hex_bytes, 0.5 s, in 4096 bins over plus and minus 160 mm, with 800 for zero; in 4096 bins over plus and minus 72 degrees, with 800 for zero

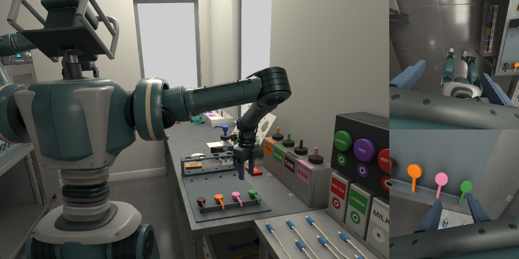R 184 462 917, 0 100 0, 76 0 65, 50. L -452 108 1018, 0 100 0, 100 0 -8, 110. Base. Camera 595, -1 28 96, 100 5 0

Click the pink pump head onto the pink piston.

9596A8A5C8017FB78E8BE800800800800800800000800800800
